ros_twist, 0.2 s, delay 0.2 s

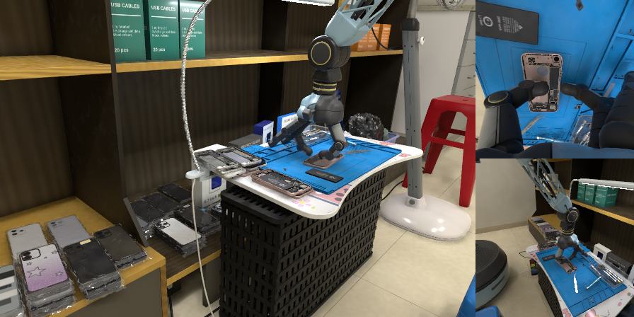R 798 78 16, 5 1 -100, 63 77 4, 19, tips 0 -22 158, 30 124 157, 0 20 160, -30 118 163. Camera -127 329 338, 94 -4 -34, -3 -100 3

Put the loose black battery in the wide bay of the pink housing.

twist: {linear: {x: -0.028, y: 0.000, z: 0.067}, angular: {x: 0.04, y: -0.27, z: -0.24}}
gripper: {position: 0.036}
thumb: {thumb_x: 0.000, thumb_y: -0.011, thumb_z: 0.000}
index: {index_x: 0.000, index_y: 0.000, index_z: 0.000}
middle: {middle_x: 0.000, middle_y: 0.012, middle_z: 0.000}
ring: {ring_x: 0.000, ring_y: -0.002, ring_z: 0.005}
